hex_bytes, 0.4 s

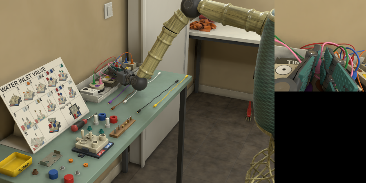R -147 831 2137, -68 -1 74, 74 0 68, 11. Base. Camera 906, 0 41 91, 100 0 0

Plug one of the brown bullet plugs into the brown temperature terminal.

8328057AE8017E87EED1F800800800
